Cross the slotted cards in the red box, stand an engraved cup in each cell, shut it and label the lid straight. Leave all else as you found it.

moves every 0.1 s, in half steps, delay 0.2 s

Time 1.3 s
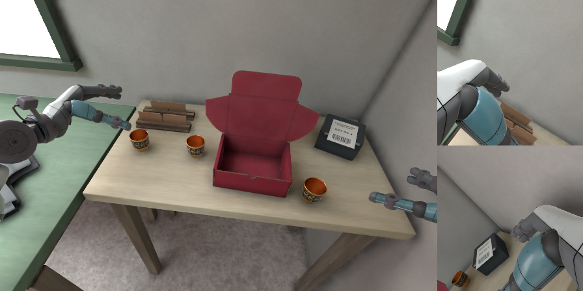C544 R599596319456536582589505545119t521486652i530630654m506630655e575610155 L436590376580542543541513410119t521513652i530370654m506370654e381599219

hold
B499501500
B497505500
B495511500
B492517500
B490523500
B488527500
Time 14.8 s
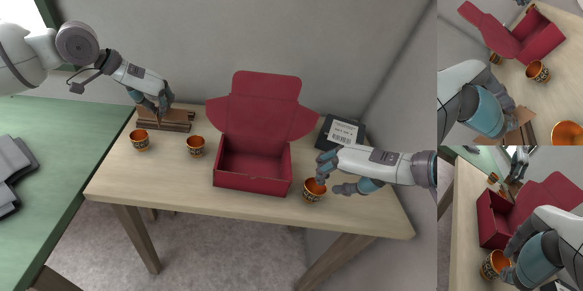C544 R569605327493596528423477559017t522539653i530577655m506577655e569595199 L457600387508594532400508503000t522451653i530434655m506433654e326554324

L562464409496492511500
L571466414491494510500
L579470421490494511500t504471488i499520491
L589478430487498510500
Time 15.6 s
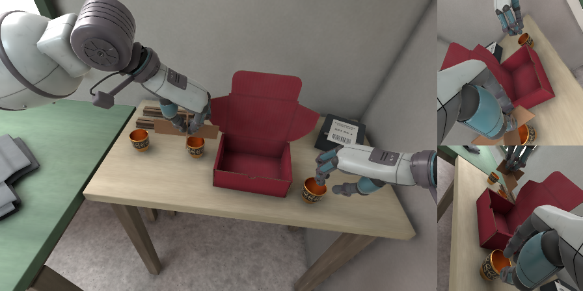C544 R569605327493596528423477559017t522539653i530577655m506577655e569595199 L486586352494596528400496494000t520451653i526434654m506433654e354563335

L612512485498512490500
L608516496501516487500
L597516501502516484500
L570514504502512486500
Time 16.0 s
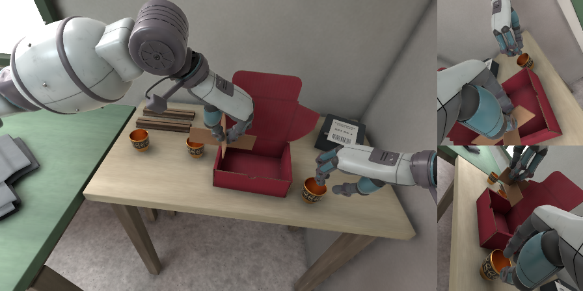C544 R569605327493596528423477559017t522539653i530577655m506577655e569595199 L509587346498597524400498500000t520451653i526434654m506433654e376567339

L542510505502508490500
L518504505
hold
hold
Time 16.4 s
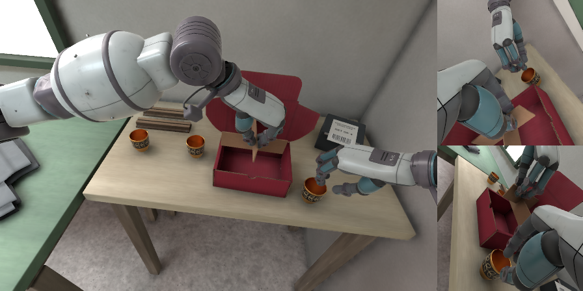C544 R569605328493596528423477559017t522539653i530577655m506577655e569595199 L525590346508597524401506509000t520451653i526434654m506433654e386570338

hold
hold
hold
L498500501
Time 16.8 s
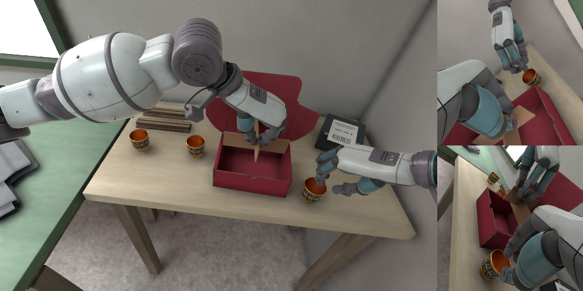C544 R569605327493596528423477559017t522539653i530577655m506577655e569595199 L525590347509597524401507510000t520451653i526434654m506433654e386570338

hold
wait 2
L499504498499504498500
L499510498497506497500
L500524500497508497500
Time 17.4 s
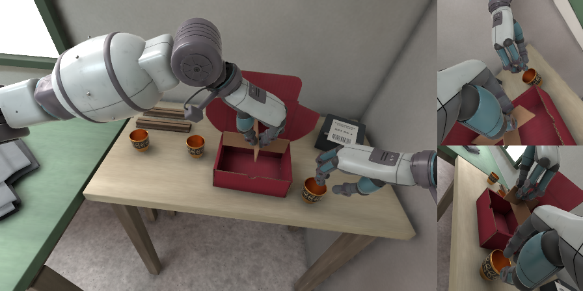C544 R569605327493596528423477559017t522539653i530577655m506577655e569595199 L525590347509597524401507510000t520451653i526434654m506433654e386570338

L503538501497506497500
L503554501497504499500
L503564501
L501568502
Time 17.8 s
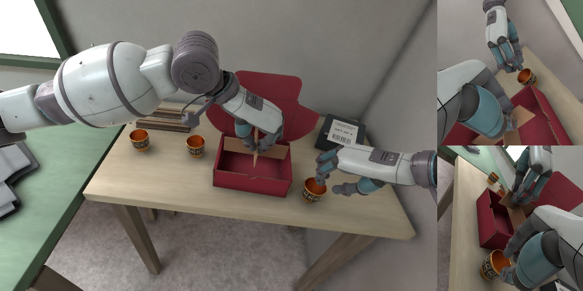C544 R569605327493596528423477559017t522539653i530577655m506577655e569595199 L525596347512597522401509515000t520451653i526434654m506433654e384572336

L501564502
L501552502497500499500
L501540502494500501500e498506495
L501532502492502501500t507471487i503520491m500508496
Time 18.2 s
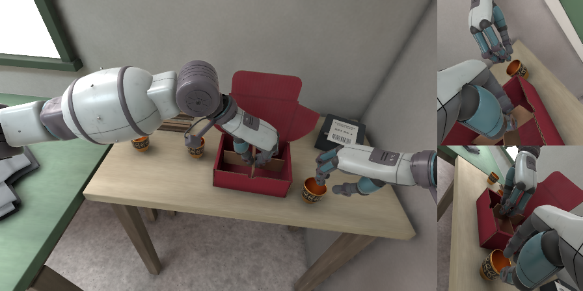C544 R569605327493596528423477559017t522539653i530577655m506577655e569595199 L525610347512597521402509515000t520451653i526434654m506433654e383577332

L499530503490504502500
L498532501492504501500
L499528503494504501500
L500522500496504500500
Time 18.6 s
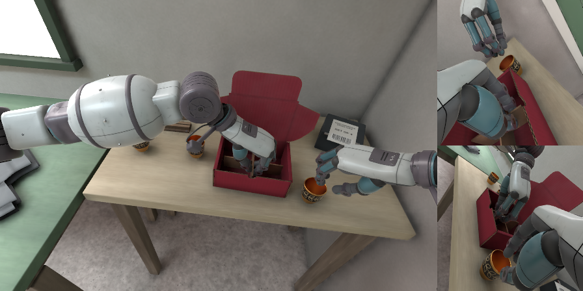C544 R569605327493596528423477559017t522539653i530577655m506577655e569595199 L525616347511598515402509516000t521451653i532434655m506433654e383578332

L500518500496504502500
L499520498
L499518498
L497510499504500500500t503472487i497519491
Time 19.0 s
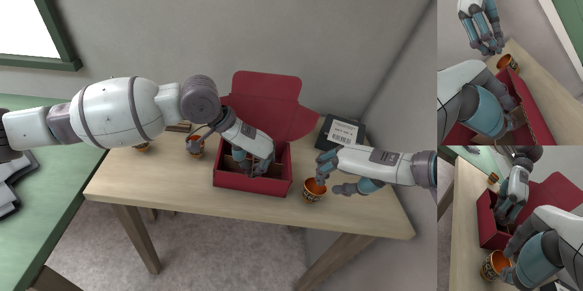C544 R569605327493596528423477559017t522539653i530577655m506577655e569595199 L525618347512598513402509519000t522451653i532434655m506433654e383578331

L498502496509500500500
L498502496508500499500
hold
L498502501500500500500
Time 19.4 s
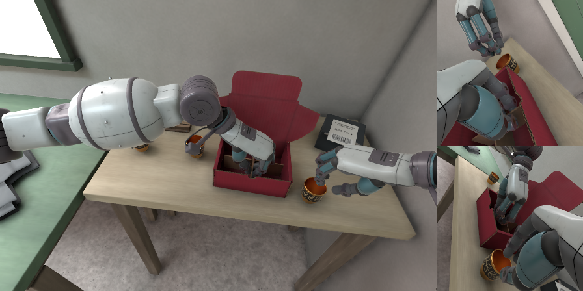C544 R569606327493596528423477559017t522539653i530577655m506577655e569595199 L525618347512598517402509519000t522451653i533435654m506433654e383578331

hold
hold
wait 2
R498502501 L500502500
hold
